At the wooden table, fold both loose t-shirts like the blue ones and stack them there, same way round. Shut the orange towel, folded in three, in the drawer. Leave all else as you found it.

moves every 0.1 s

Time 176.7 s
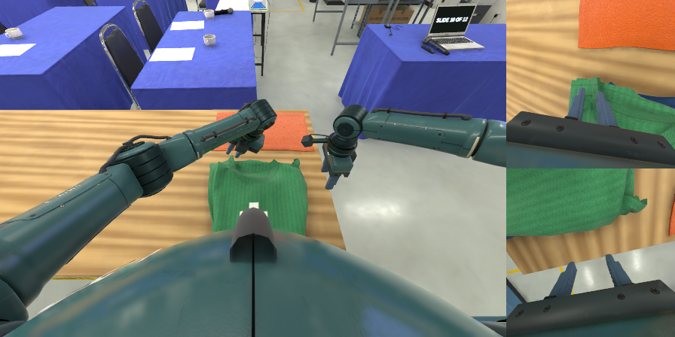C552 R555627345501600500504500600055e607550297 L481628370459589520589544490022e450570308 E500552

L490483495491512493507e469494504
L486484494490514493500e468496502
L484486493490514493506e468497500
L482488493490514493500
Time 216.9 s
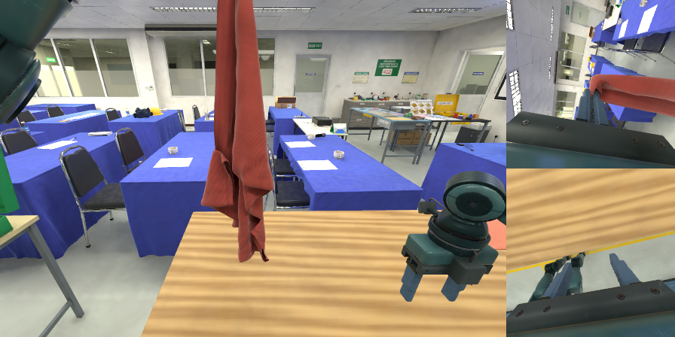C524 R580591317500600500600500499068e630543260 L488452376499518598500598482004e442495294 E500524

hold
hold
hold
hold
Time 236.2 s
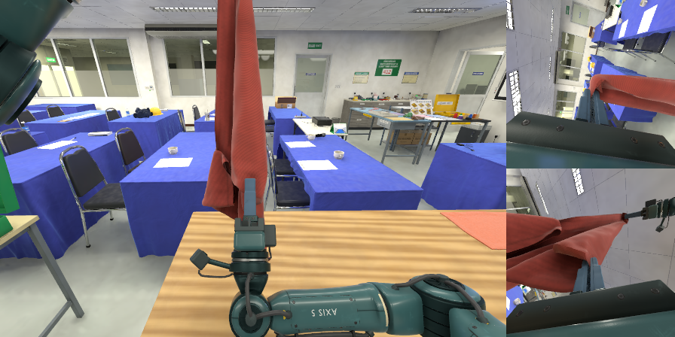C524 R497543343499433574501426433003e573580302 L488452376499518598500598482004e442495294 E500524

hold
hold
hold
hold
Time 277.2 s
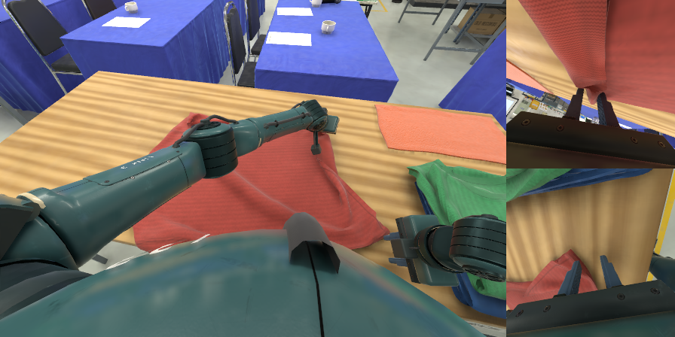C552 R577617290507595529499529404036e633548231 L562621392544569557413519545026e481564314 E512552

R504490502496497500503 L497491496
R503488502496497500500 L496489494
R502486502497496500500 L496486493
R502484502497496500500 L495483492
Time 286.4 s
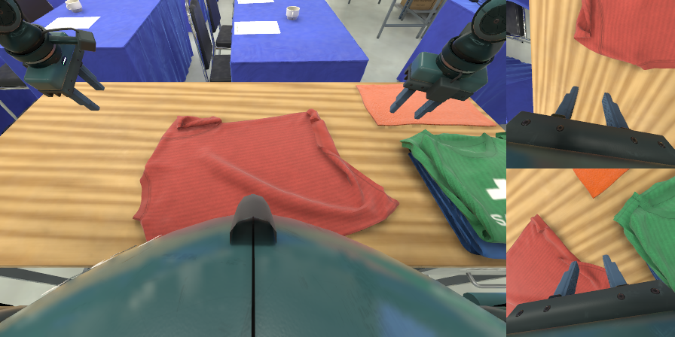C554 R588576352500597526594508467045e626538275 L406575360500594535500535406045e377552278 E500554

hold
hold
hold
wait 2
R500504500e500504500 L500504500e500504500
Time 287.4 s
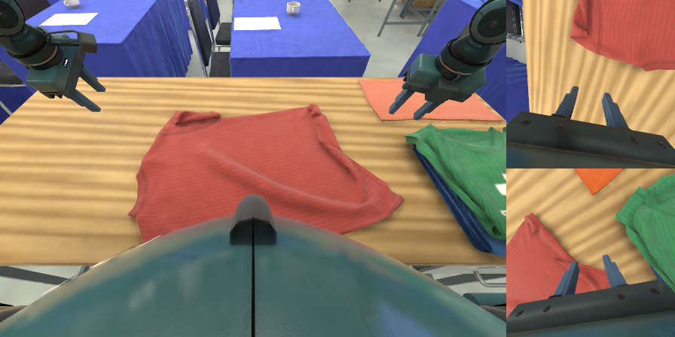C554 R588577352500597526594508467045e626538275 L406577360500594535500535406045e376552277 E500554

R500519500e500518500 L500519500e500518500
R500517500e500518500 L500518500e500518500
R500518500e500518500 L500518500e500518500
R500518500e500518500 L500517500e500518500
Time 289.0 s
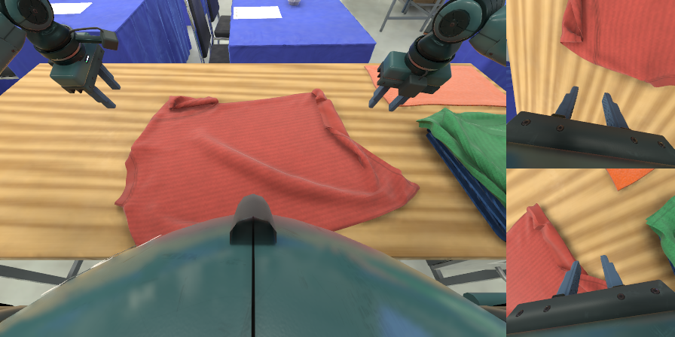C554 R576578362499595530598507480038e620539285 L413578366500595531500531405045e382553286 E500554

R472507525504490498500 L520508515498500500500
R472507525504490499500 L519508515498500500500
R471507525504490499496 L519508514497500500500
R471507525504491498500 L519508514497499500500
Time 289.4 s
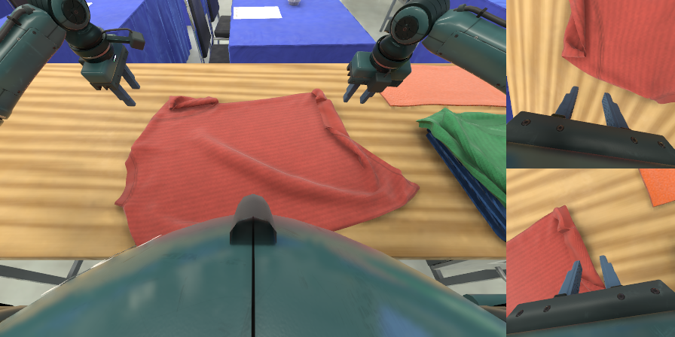C554 R564581373497594535600505495034e612541295 L422582372500596527500527404045e390554294 E500554

R472507525504491498500 L520508514498499500500
R472507525504490498500e478501518 L520508515498500500500
R471507526504490498496e476499518 L520508515498500499500
R471506526505491499500 L519508514498500499500
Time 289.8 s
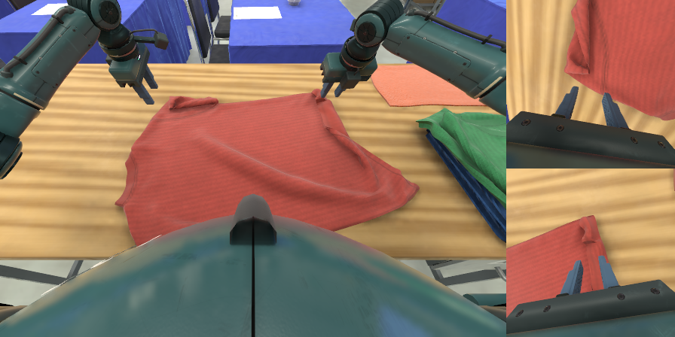C554 R551585384495592540600502509030e601542304 L431586379500597523501523403045e399555302 E500554

R473506524504491499500 L518508514498500500500
R483504515503494499500 L512504509
L505502503499500500500
R499500500
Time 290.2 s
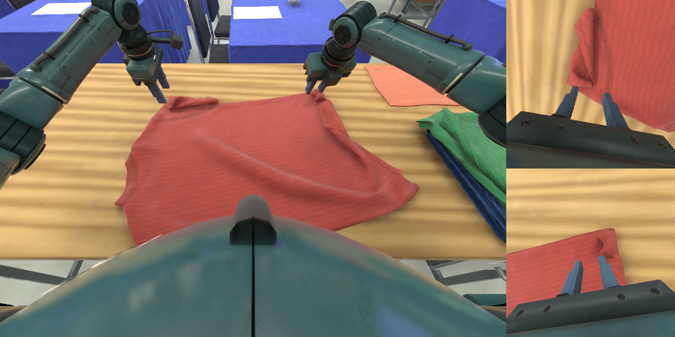C554 R543587391492590543598500518030e594543308 L436588382500598521501521402045e405554305 E500554

R500500500
hold
hold
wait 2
R501500501500500500504
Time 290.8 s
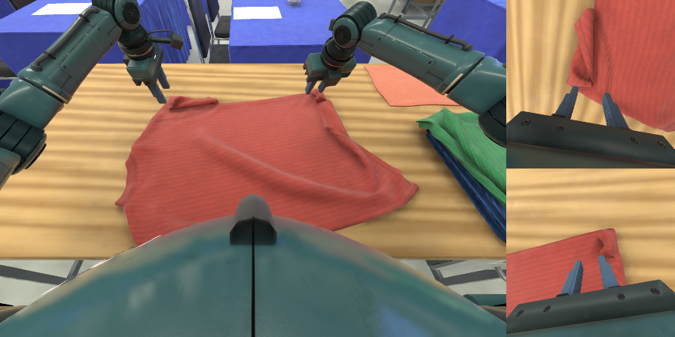C554 R543587391492590543598500518030e594543308 L436588382500598520501520402045e405554305 E500554

R502500503 L500501501
R503501504 L500502502
R503501504 L500503503
R503501504500501500500 L500503503
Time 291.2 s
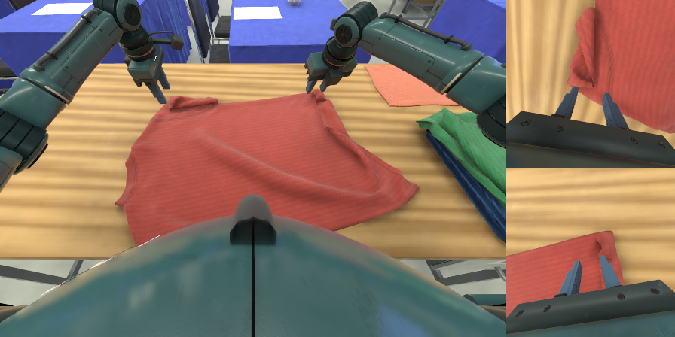C554 R545587393492590543598500518034e594544308 L436589383500598520501520402045e406554306 E500554

R503501504 L500502502
R504501504 L500502502
R504501505500500500504 L500503502
R503501505 L500503502
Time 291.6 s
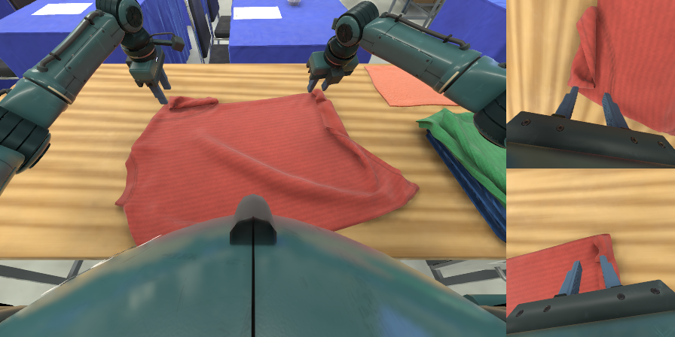C554 R546587395493590543599500517038e593544308 L436590384500598520501520402045e406554306 E500554

R503502504 L500503502
R503502504500501500500 L500503502
R503502504 L499503503
R503502504 L499503503
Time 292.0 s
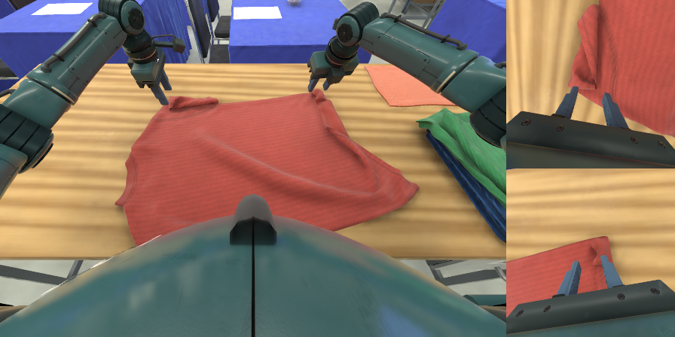C554 R548588397493590543599500516038e592544309 L435592385500598520501520402045e407555306 E500554

R503503504500501500504 L500503502
R502503504 L500504501
R502503504 L500505501
R503503504 L500504502
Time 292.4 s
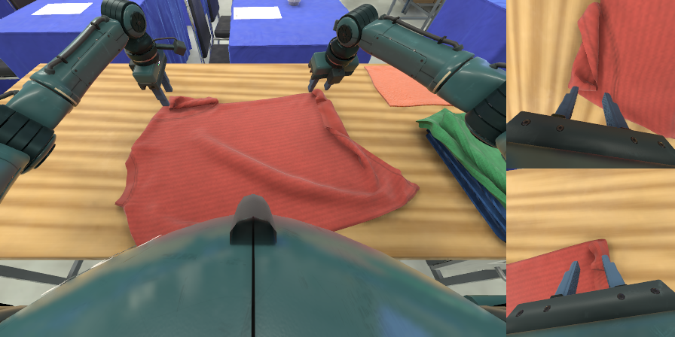C554 R549590398493590543599500515042e591544309 L436593386500598520500520402045e408555307 E500554

R503503504 L500504502
R502504503500501500500 L500504501
R501504503500501500503 L500505501
R501505503 L500505501
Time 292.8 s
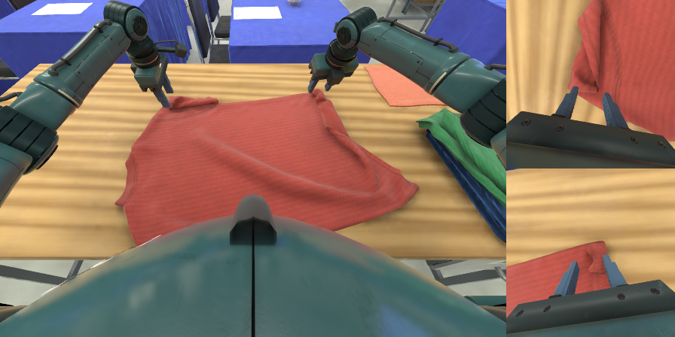C554 R550591400494590543599500514045e590545310 L435595387500598520501520402045e408556307 E500554

R501505503 L500505501
R501505503 L500505500
R501505502 L500504500
R501505502 L500504500
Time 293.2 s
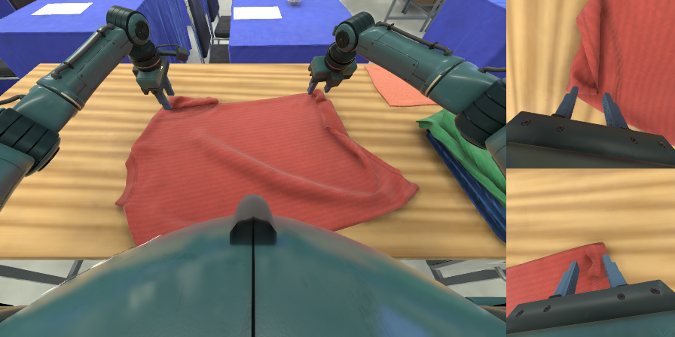C554 R550594401494590543599500514045e589546310 L435597387500598520500520402045e408556307 E500554

R500505502 L500504501
R500505502 L500504501
R501505501 L500504500
R501506501 L500504500
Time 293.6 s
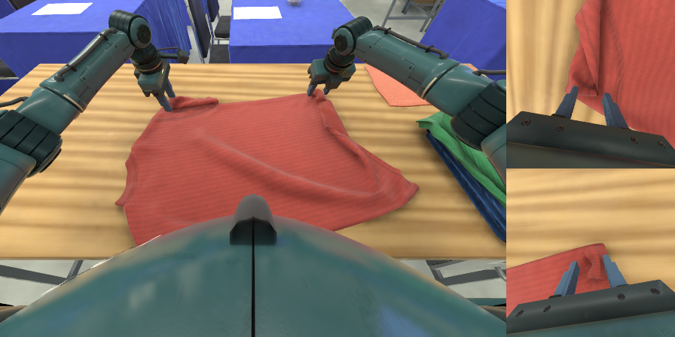C554 R550595402494590543599500514045e588547310 L435599387500598520500520402045e409557306 E500554

R500506501 L500504500
R499506500 L500504500
R500505500 L500504500
R500505501 L500504500
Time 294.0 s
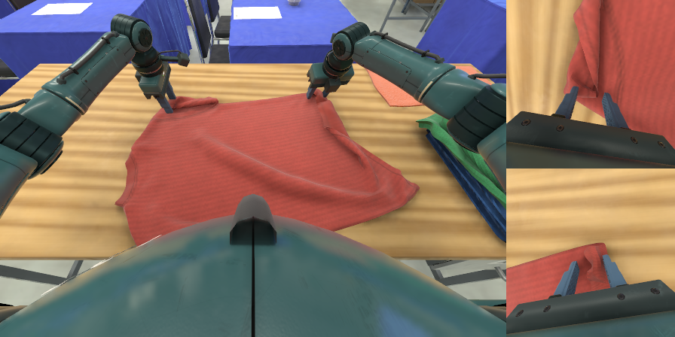C554 R550598402494590543599500514045e587548310 L435601387500598520500520402045e409558306 E500554

R500505501 L500503500
L500502500
R500501500500500500497
R500501500500500500496
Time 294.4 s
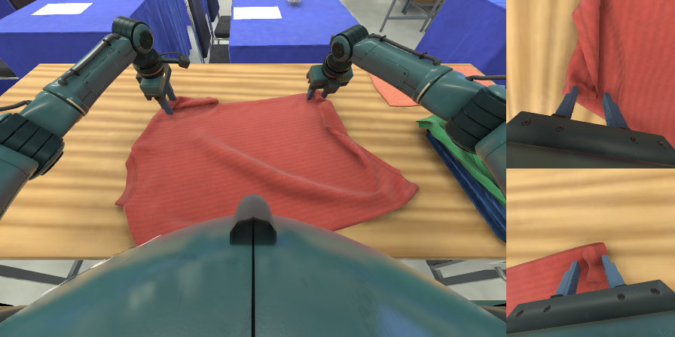C554 R550599402494590543599500514041e587549310 L435601387500598520500520402045e409558306 E500554

hold
R500500500500500500503
hold
hold
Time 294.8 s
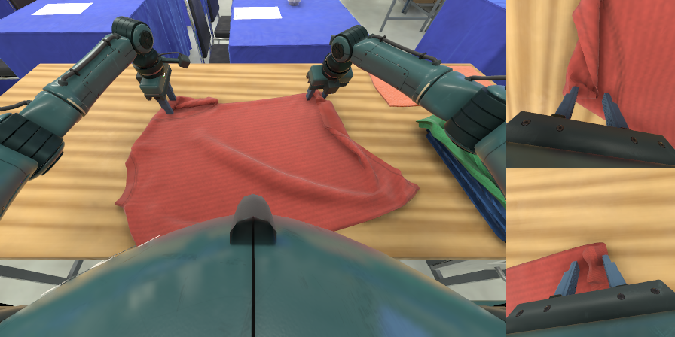C554 R550600402494590543599500514044e587549310 L435601387500598520500520402045e409558306 E500554

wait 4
L500501500
L500502500
L500503500
L500503500
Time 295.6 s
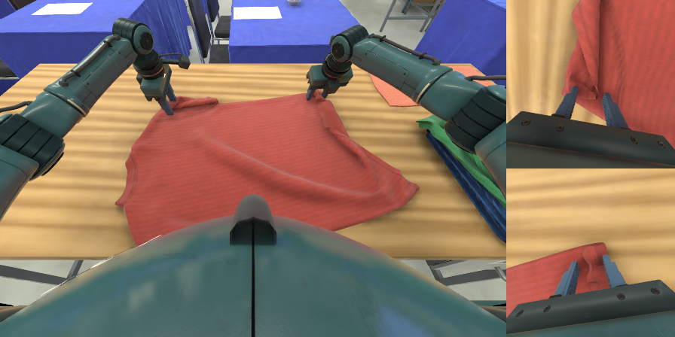C554 R550600402494590543599500514044e587549310 L435602387500598520500520402045e409559306 E500554

L500503500501500500497
L500502500501500500496
L500502500
L500503500499500500503
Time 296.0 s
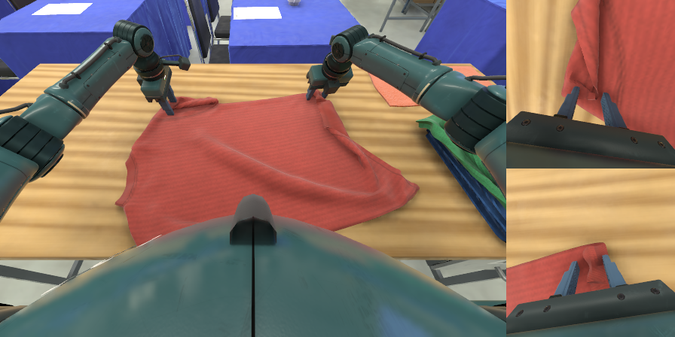C554 R550599402494590543599500514044e587549310 L435603387500598521500521402041e408559306 E500554

L500500500500500500500
hold
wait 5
L500500500
R500500500500500500497 L500499501499500500497
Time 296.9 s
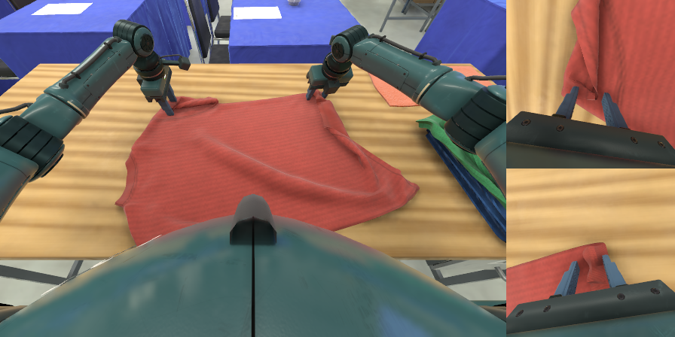C554 R550600402494590543599500514044e587549310 L435603387500598521500521402044e408559306 E500554

hold
R501500500500500500494 L500499501500500500494
L500499501
R501500500500500500494 L500499502501500500494
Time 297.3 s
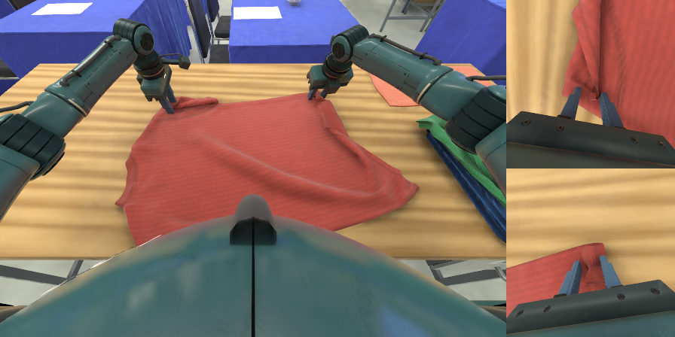C554 R550599402494590543599500514035e587549310 L435602387500598521500521402035e409559306 E500554

R501500501 L500500502
R502500501500500500494 L500501502500500500494
hold
R502500500500500500495 L500501501500500500494
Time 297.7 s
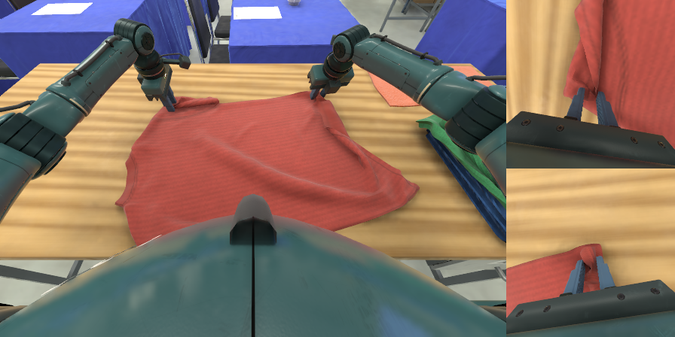C554 R551599402494590543599500514023e587549310 L435603388500598521500521402023e410559306 E500554

R502500500 L500501501
R502500500500500500494 L500501502500500500494
R502501501
R502501501500500500496 L500500501500500500497
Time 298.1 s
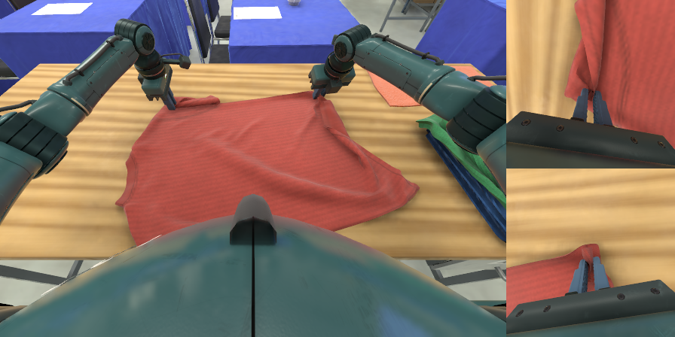C554 R552599402494590543599500514012e587549310 L435603388500598521500521402011e410558307 E500554

R502500500 L500501501
R502500500500500500495 L500501502500500500495
R502501500
R502501501 L500501501
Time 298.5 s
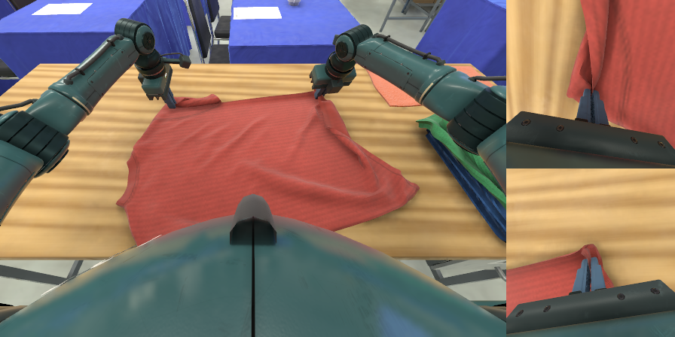C554 R552599403493590544599500515005e588549310 L435603389500598521500521402003e411558307 E500554

hold
hold
R500500500
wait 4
R503489500 L500492502503500500500
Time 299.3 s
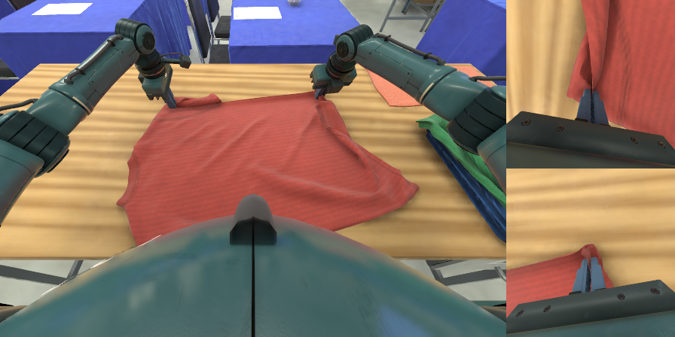C554 R553599403494590544599500514005e588549310 L435603389500598521500521402003e411558307 E500554

R507478501501500500500 L499482505506500500500
R509474501502500500500 L498477507507500500500
R510478501 L498479508507499500500
R510483502501500500500 L499482510507499500500
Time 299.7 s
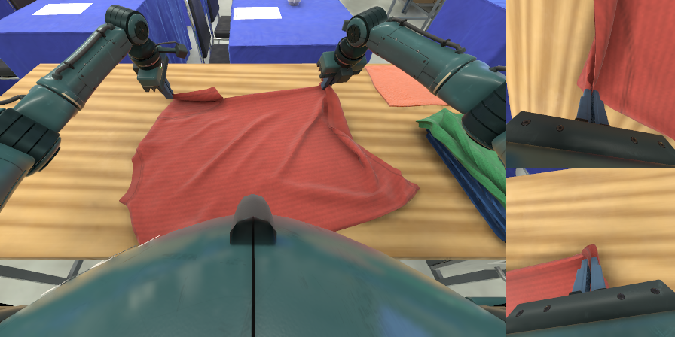C554 R556590403494589545599500515005e591545309 L435595392500595530501530405003e408556307 E500554

R512488503501500500500 L499484511508500501500
R513494503502500502500 L499486512508500501500
R514498504502500503500 L498489513508500500500
R516501505502499504500 L498490515508500500500
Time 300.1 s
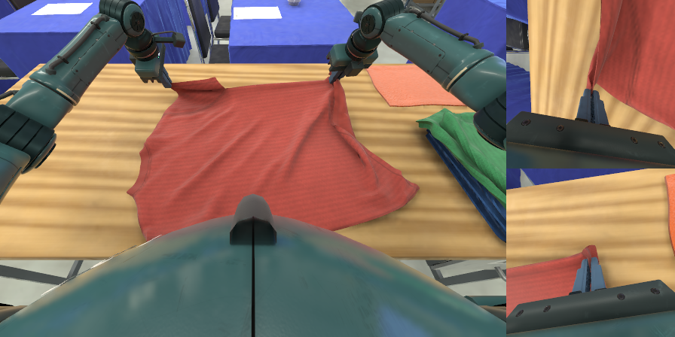C554 R561586404491588547599502515005e593544308 L435588397500591541500541409003e408555307 E500554

R518502506502499504500 L498491517509499500500
R520503507502500504500 L499491519509499500500
R520503508502500504500 L498493520509500501500
R523505508502500504500 L497495523509500501500
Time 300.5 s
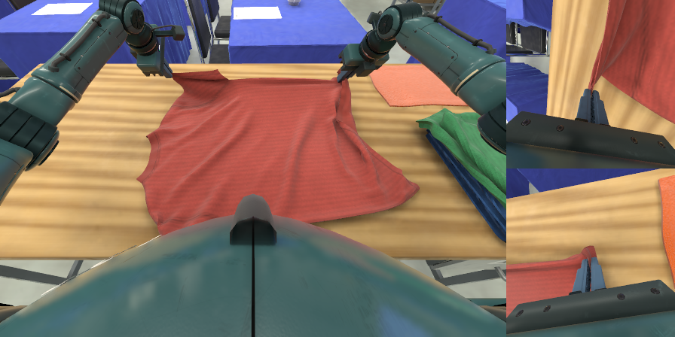C554 R569587407485585549598509516005e595546307 L435585405500585552500552415003e409554308 E500554

R523506508502500504500 L496496522508499501500
R517505505 L496497514505499501500
L495499505
hold
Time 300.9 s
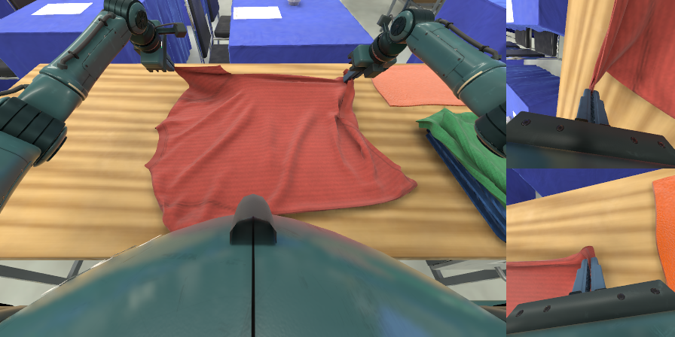C554 R574589409480584551598513517005e595547307 L435584411501581558500558419003e412554309 E500554

hold
hold
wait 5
R505479491500500499500e514489493 L498496500
R505459482500499500500 L503492500
